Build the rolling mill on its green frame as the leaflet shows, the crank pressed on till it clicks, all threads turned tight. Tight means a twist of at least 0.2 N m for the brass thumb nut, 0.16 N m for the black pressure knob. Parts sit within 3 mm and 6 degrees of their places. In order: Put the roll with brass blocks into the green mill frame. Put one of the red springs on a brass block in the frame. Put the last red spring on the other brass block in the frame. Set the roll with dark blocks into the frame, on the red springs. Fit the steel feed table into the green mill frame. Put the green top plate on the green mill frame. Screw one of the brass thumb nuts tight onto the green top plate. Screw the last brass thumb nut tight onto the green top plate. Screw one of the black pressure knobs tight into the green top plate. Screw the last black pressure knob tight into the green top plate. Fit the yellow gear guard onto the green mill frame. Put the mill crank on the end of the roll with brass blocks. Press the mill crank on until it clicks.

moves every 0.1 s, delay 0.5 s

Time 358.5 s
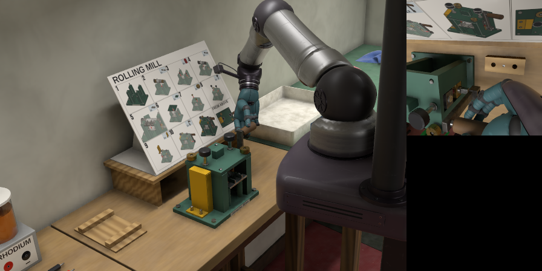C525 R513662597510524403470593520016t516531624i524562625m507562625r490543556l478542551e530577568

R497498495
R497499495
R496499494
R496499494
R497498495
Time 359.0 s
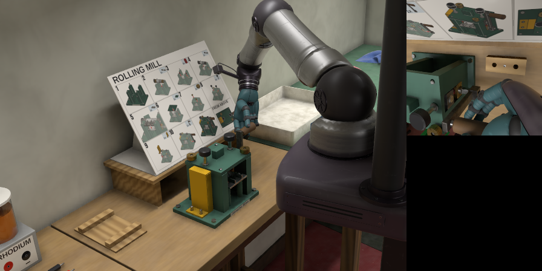C525 R513662596510524404470593520016t516531624i524562625m507562625r490543556l478542551e530576568

hold
Rt499522492
hold
hold
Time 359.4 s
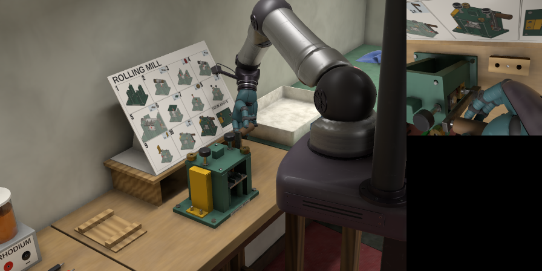C525 R511662595510524404470593521016t517531624i524562625m507562625r490543556l478542551e529575567

R502499500
R503499502
R505499504
R505498504
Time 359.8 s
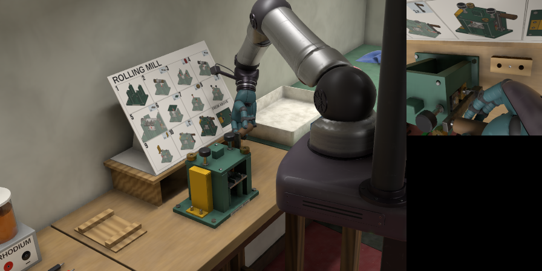C525 R511662595510524404470593521016t516531624i524562625m507562625r490543556l478542551e529575567

hold
hold
Rt501519493i498486495m499486494
hold
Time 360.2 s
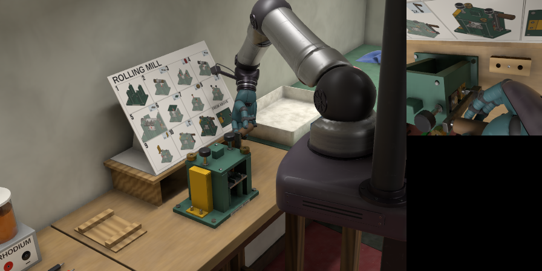C525 R511662595510524404470593520016t516531624i524563625m507563625r490543556l478542551e529575567

hold
R503497501500501500500
R504497502500502500500
R504496502500504499500
R504494501500506499500
R503494500
hold
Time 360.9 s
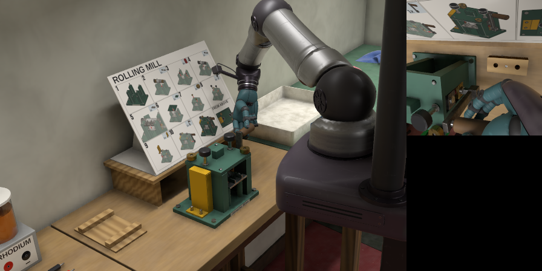C525 R512662596510524404470593520016t516532624i525563625m507564625r490543556l478542551e530576568

hold
hold
hold
R499500497500501498500
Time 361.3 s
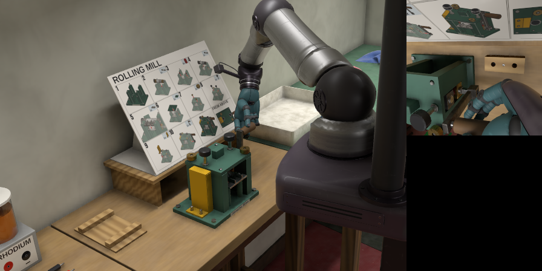C525 R513661597505524403472594522016t515531624i525562625m507563625r490543556l478542551e531575568

R498501497500501496500
R498501497t502521493i497488496m499488495
hold
hold
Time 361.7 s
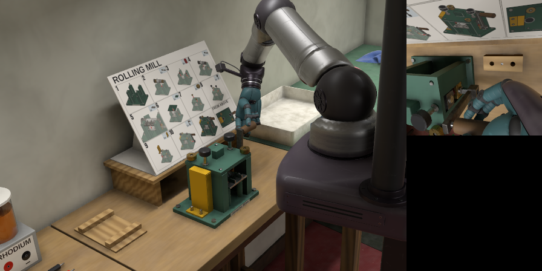C525 R513661597504524403473594522016t515531624i525562625m507563625r490543556l478542551e531575568

hold
R500499497
R499498496
R498498495
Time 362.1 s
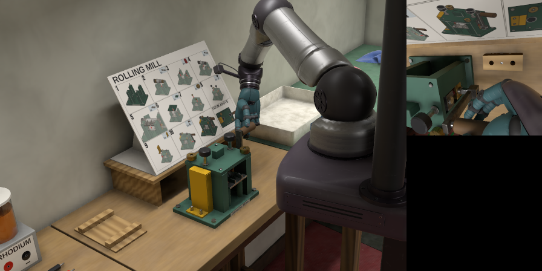C525 R512662597504524403476595522016t515531624i524562625m506563625r490543556l478542551e530575568

R497498494
R496498494
R496498494
hold
R499499497
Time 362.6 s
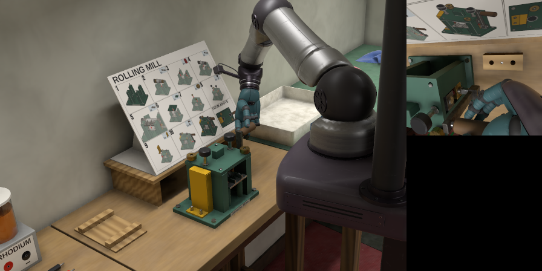C525 R512662596504524403476595522016t515531624i524562625m506563625r490543556l478542551e530574567

hold
hold
R502499500
R503499502
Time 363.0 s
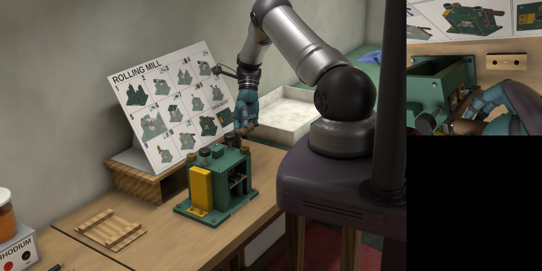C525 R511662594504524403476595522016t516531624i524562625m506562625r490543556l478542551e529573567

R505499503
R505499503
hold
hold
hold
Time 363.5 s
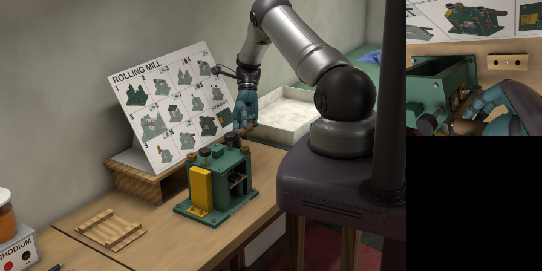C525 R511662595504524403476595522016t516531624i524562625m506562625r490543556l478542551e529574567

R500498499
hold
hold
R499499498
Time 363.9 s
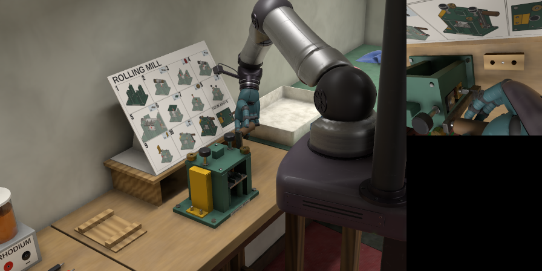C525 R512662596504524403476595522016t516531624i524562625m506562625r490543556l478542551e530574567

R498499498
R497499497
R497499497
R497499496
R497499495
R497499494
R497499494
hold
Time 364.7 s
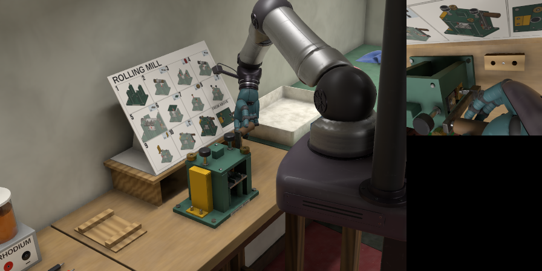C525 R511662596504524403476595522016t516531624i524562625m506562625r490543556l478542551e529574567

hold
hold
hold
R499498497
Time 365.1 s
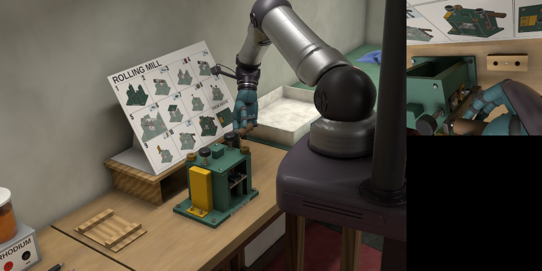C525 R510662594504524403476595522016t516531624i524562625m506562625r490543556l478542551e528573567

R497498494
R495498493
R496499493
R497499495
hold
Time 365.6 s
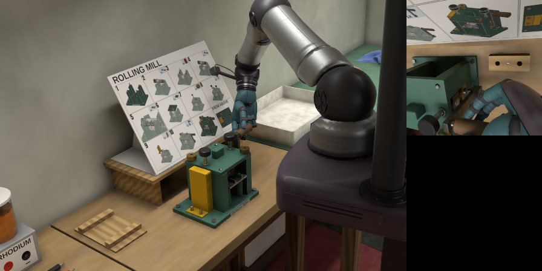C525 R510662594504524403476595522016t516531624i524562625m506562625r490543556l478542551e528573566

hold
R501499499499500501500
R502499499498501503500
R503500500497501504500
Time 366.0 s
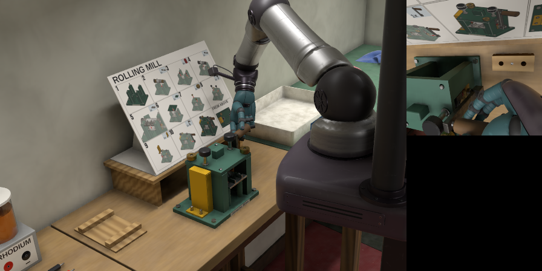C525 R508662592504524403476595522016t516531624i524562625m506562625r490543556l478542551e527572566

R504500500496501504500
R503500500496501504500
R503500500497501503500
R502499500498501502500
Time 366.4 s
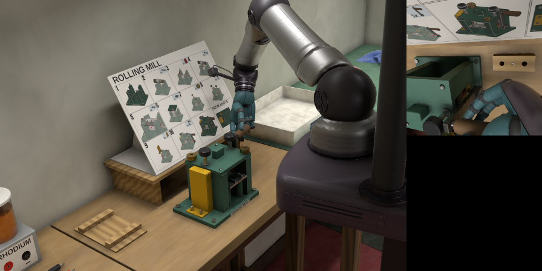C525 R508662592504523403475595522016t516531624i524562625m506562625r490543556l478542551e528572566

hold
hold
Ri497486495m500490496
hold
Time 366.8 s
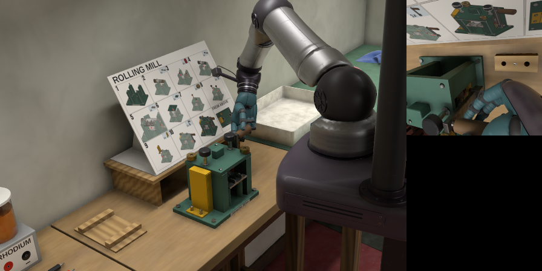C525 R509663593502519402472594518016t516531624i524562625m506562625r490543556l478542551e530575568

Rt501516495i498490497m500492497
Rt500506499i500496499m500497499
Rt500499500i501501500m500501500
Rt500497500i501503500m500503500
Rt500495500i500505500m500504500
Rt500485500i500515500m500515500r500498504l500498504
R500500498t500488500m500516500r500499504l500499503
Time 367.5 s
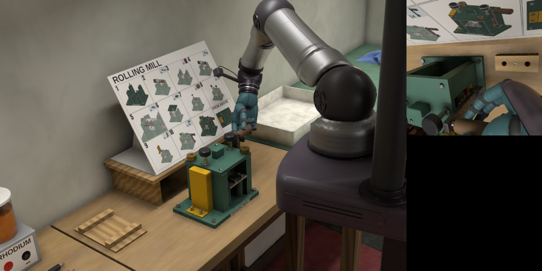C525 R510663593501518402471594517016t516531624i523563625m506562625r490543556l478542551e531576568

Ri500508500m500511500r500498507l501498506
Rt499497500m500502500l501500503
Rm500498500r500500505l500500503
R500499500r500500505l500500502
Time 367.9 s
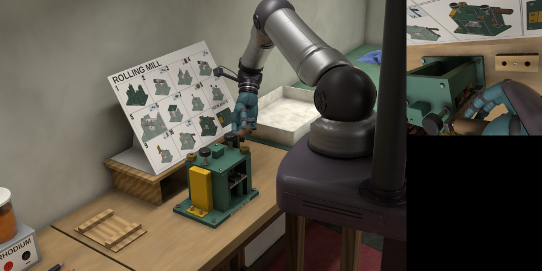C525 R510662593501518402471594517025t516527624i524567626m506567625r490543556l478542551e531576568

R499498507r500500505
R498497516r500499504
R498497527500503499500r500500501l500500501
R500497534500506498500r500500498
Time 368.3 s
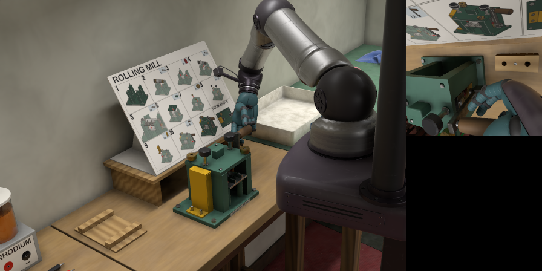C525 R510662593501518402471594517048t515516624i524578626m506580625r490540563l478540556e531576568

R508498538499510497500l501499501
R517500535498514496500
R529506523497517496500
R538511509496519495500
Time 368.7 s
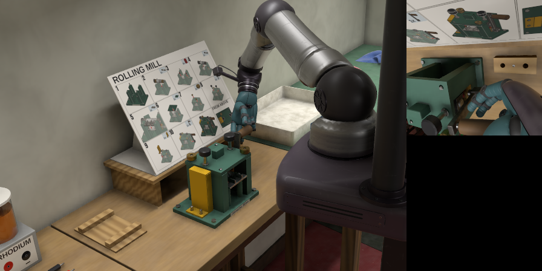C525 R509662596501518402471594517048t515515625i524578626m506578625r490540569l478540558e532581570

R541515494495521495500
R540518483494522495500t500505500i500494500m500495500
R536522473493523495500
R531527467493524495500t500505500m500495500
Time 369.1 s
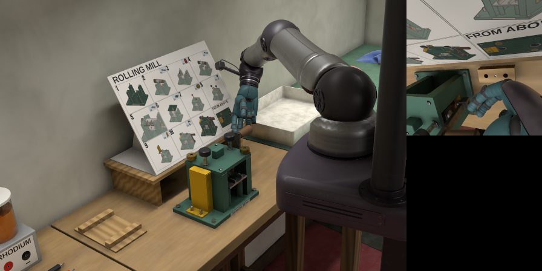C525 R511662610489517402477595519048t515515625i524578626m506578625r490540566l479539559e539596573

R520531464492525495500t500503499i499498499
R507535463492526496500t501510498i499495499m500495499r500500498l500500499e510489499
R489535468492525497500t500503500i500498500m500499500r500500499l500501500
R474532476492524498500t500506499i500497500m500497499r500500498l500500499
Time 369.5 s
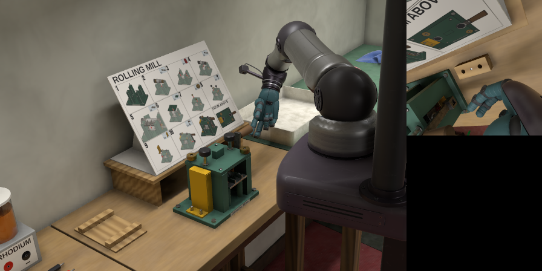C525 R524667608466512407488598517043t515517625i524575626m506576625r490540566l479539559e548589574

R463526484493521499500t499496501i500503501m500502501r500500501l500500501
R459520490494518499500
R464513493496513500500
R472508495497508500500t500498500
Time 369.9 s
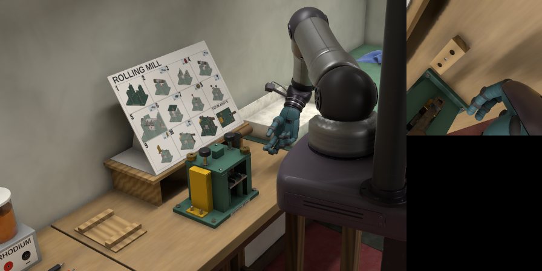C525 R529679597440506420497599510030t515525623i523570625m506570625r490540566l479539559e553584573

R484504496
R493501498500501500500
R498499498
hold
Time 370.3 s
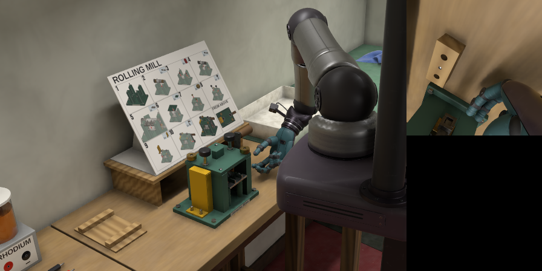C525 R516687593422501437500600501033t515523624i523572626m506572626r490540566l479539559e550586574

hold
R496499494
R492499490
R491499488
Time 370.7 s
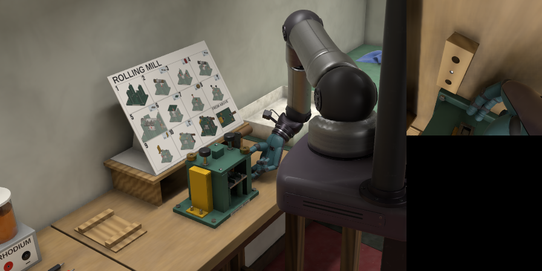C525 R510689592419500441500600500035t515522624i523572626m506572626r490540566l479539560e549586574

R493499489
R496499493
hold
hold
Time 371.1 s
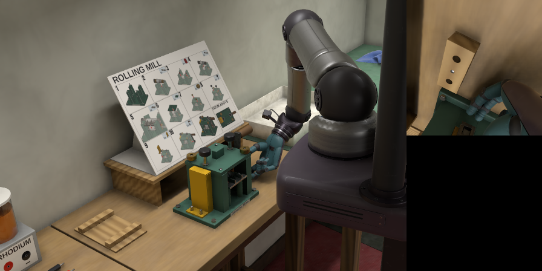C525 R510689591419500441500600500035t515522624i523572626m506572626r490540566l479539560e548585573

Rt500504500i500493499m500494499
hold
Ri500494500m500494500
Rt500505500i500496500m500495500
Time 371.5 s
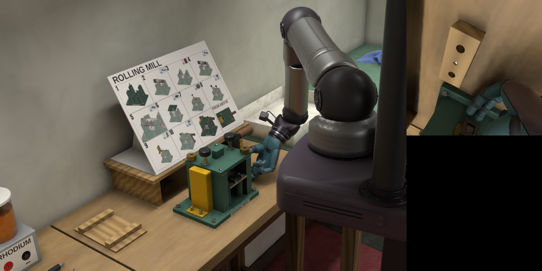C525 R507689588419500441500600500035t515522624i523572626m506572626r490540566l479539560e547584573

Ri500501500m500495500
Rt500505500i500501500m500500499
Rt500505500m500501500
Rt500506500
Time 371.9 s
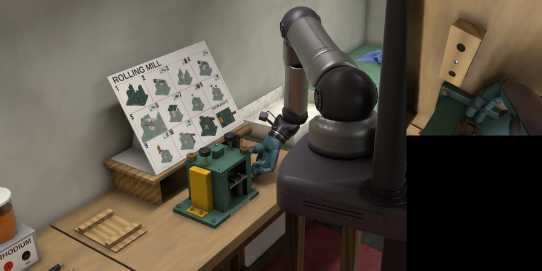C525 R507689588419500441500600500028t515523624i523566625m506567625r490540566l479539560e547584573

Rt500506500
Rt500507500
Rt500508499
Rt500505498i500498499m500498499
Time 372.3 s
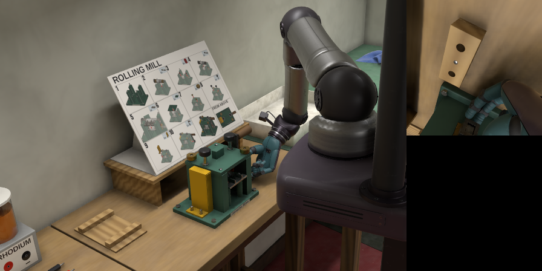C525 R507689588419500441500600500024t515527625i524567626m506566625r490540566l479539560e547584573

Rt500512496i500495499m500494498r500500499l500500499
Rt501519493i499491497m500490496r500500497l500500497
Rt502524492i499489497m499489496l501500497
Rr500500497
Rr500500497l501501498
Rm500490496r500500497l501500498
Rr500500497l500500498
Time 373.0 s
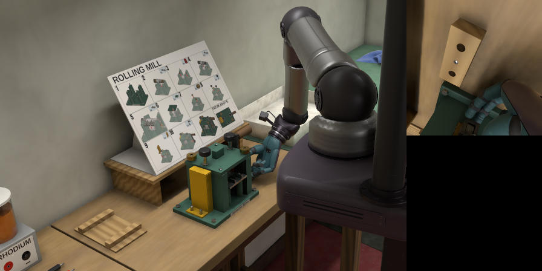C525 R507689588419499441499600500020t515530625i524565625m506565625r490540566l479539559e547584573

Rr500500497l500500498
hold
R498500496r500501497l500501498
R497500494
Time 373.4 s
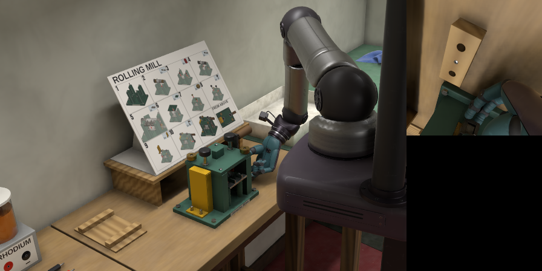C525 R507689588419499441500600500019t515531625i524564625m506565625r490540562l479540556e547584573

R495500493
R494500492r499501499l500501499
hold
hold
Rr500502499
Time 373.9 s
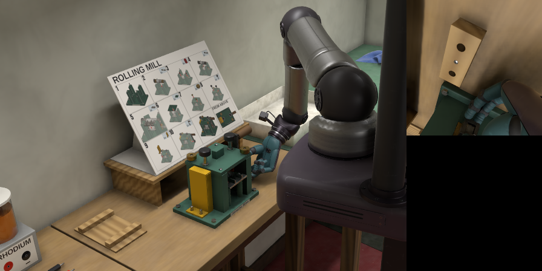C525 R507689588419500441500600500018t516531625i524564625m506565625r490540558l479540553e547584573

hold
hold
R497500495
R499500498
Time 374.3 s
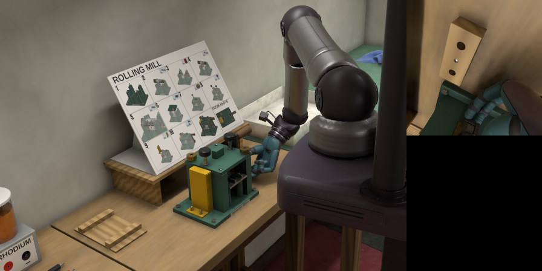C525 R507689588419500442499600500018t516531625i524564625m506564625r490541557l478541551e547583573

R500500499
R502500501
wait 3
Rt501512497i499496499m500495498
Rt500501500i500501500m500499500
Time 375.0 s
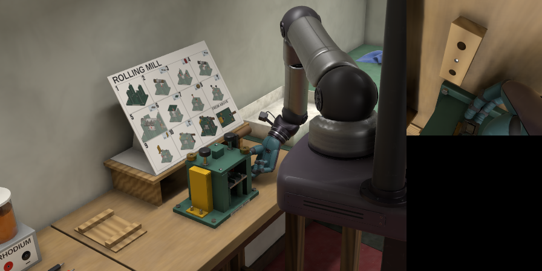C525 R507689588419499441499600500018t516531625i524564625m506564625r490543556l478541551e547584573

Rt500498500i500502500m500502500
Rt500496500i500504500m500504500
Rt500489499i500510500m500511499r500499502l500499502
Ri500508500m500508500r500497503l500499504
Rt500494499r500499505l500499503
Rr500499503l501499505
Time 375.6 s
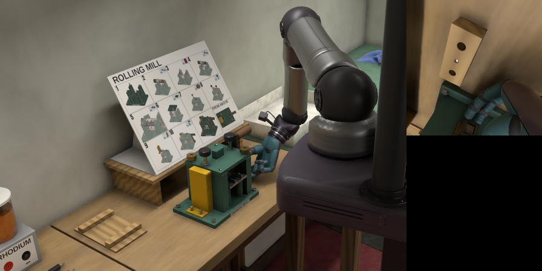C525 R507689588419500441500600500021t515529625i524565625m507565625r490543556l478541551e547584573

R503499502r500500502
R508499508r500500502l501499504
R515498513r500500502l500500502
R521496515r500500502
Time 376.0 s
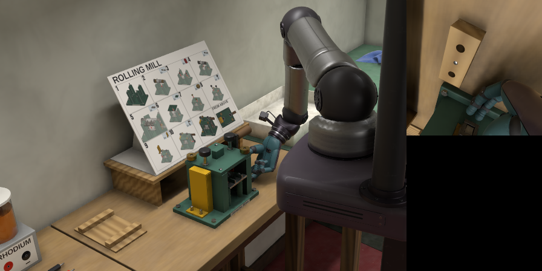C525 R507689588419500441500600500040t515519624i524574625m507574625r490541558l478540554e548584573

R528491512r500500502l500500501
R535484504r500500502
R540479497r500500502
R542476492
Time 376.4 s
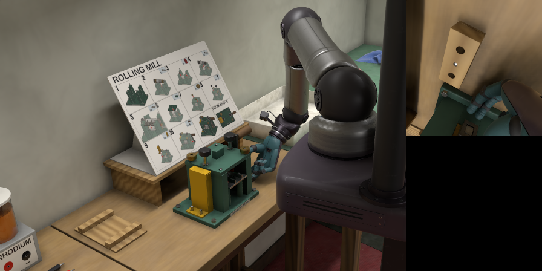C525 R509689590419500441500600500040t515519624i524574625m507574625r490541562l479539558e549585573

R538478492
R530482493
R519488495
R510494497
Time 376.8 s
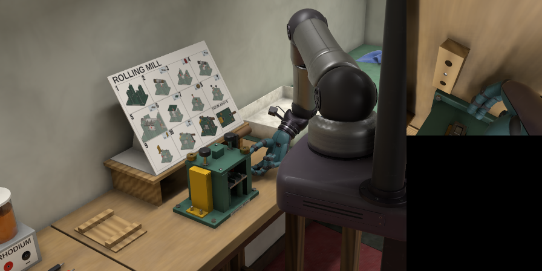C525 R519686594419500441500600500040t515519624i524574625m507574625r490541565l478539560e554583573

R504497498e498500500
hold
hold
hold
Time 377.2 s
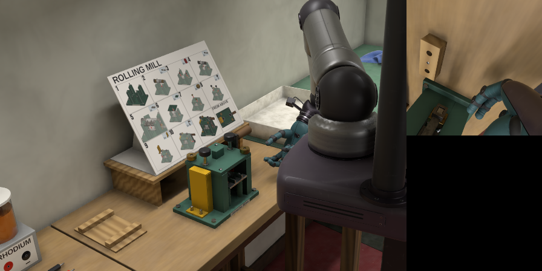C525 R531679592419500441500600500040t515519624i524574625m507574625r490541565l478539560e560578572

hold
hold
hold
hold
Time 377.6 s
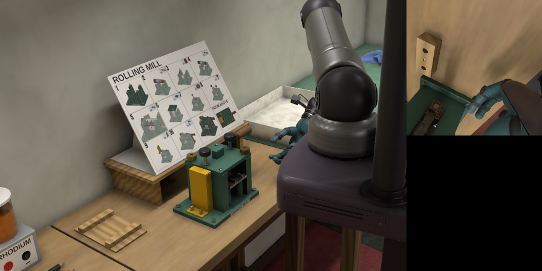C525 R533678592419500441500600500040t515519624i524574625m507574625r490541565l478539560e559577572

hold
hold
hold
hold
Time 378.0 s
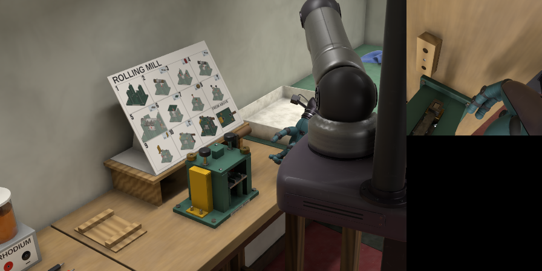C525 R533678592419500441500600500040t515519624i524574625m507574625r490541565l478539560e559577572

hold
hold
hold
hold
